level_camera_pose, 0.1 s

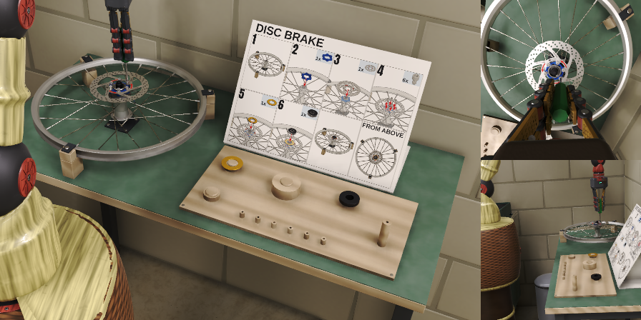R -235 771 1344, 0 100 1, 6 -1 100, 21. Base. Camera 969, 3 63 78, 100 -4 0
R441693586500600501506499600021 B500500500

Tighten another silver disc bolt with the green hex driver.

R441693586500600501558500581012
